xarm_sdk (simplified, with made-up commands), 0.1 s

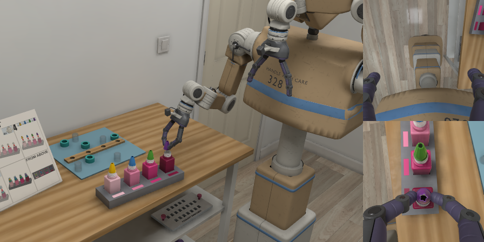R 350 -348 156, 43 -9 -90, -19 -98 0, 17, tips 0 -17 146, 0 17 146. L 283 19 509, 0 0 -100, 0 -100 0, 126, tips 0 75 146, 0 -74 147. Base. Camera 1399 675 973, -66 -61 -44, -70 71 7
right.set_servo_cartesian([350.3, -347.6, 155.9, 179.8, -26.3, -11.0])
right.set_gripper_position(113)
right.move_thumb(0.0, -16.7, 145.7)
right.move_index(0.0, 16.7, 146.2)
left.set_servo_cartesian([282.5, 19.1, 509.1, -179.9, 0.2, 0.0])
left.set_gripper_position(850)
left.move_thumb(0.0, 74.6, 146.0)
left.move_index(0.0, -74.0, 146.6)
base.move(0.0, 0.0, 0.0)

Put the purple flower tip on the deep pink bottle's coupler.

right.set_servo_cartesian([344.5, -345.9, 152.9, 179.8, -26.3, -11.0])
right.set_gripper_position(15)
right.move_thumb(0.0, -8.3, 142.7)
right.move_index(0.0, 3.9, 141.3)
left.set_servo_cartesian([282.7, 19.1, 509.1, -179.9, 0.1, 0.0])
base.move(-0.2, 0.0, 0.0)
